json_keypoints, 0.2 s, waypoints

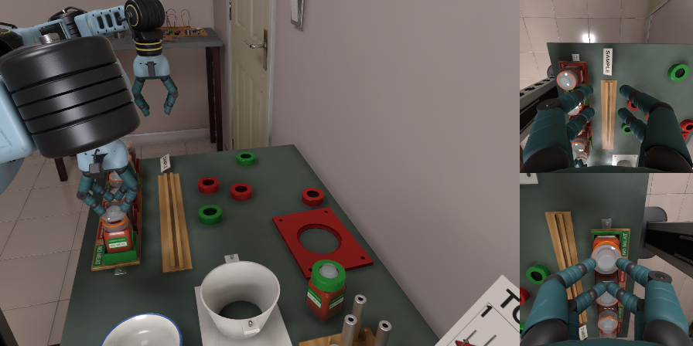R 280 -33 117, 0 0 -100, -100 1 0, 26, tips 19 -21 131, 19 21 131, -19 7 127, -19 -7 127. L 374 270 188, 0 0 -100, 100 0 0, 34, tips 19 25 131, 19 -25 131, -19 -25 131, -19 25 131. Base. Camera 396 -683 538, 22 83 -51, 97 -25 2
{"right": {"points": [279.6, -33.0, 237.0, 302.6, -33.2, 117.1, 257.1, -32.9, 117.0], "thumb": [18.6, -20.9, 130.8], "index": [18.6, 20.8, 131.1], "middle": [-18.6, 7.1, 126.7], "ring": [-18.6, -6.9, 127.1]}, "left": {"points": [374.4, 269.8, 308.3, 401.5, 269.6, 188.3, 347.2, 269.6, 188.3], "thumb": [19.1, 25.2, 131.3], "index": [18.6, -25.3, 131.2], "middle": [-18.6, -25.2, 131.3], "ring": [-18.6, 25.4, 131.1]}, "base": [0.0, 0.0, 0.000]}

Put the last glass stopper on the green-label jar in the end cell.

{"right": {"points": [279.8, -33.7, 228.7, 295.4, -33.5, 108.7, 264.7, -33.2, 108.7], "thumb": [18.6, -11.4, 128.1], "index": [18.6, 4.0, 125.2], "middle": [-18.6, 5.6, 126.2], "ring": [-18.6, -5.9, 126.1]}, "left": {"points": [374.8, 269.1, 308.0, 401.8, 268.9, 187.9, 347.1, 268.9, 188.1], "thumb": [19.1, 25.1, 131.2], "middle": [-18.6, -25.0, 131.4], "ring": [-18.6, 25.2, 131.2]}, "base": [-0.1, 0.4, 0.000]}
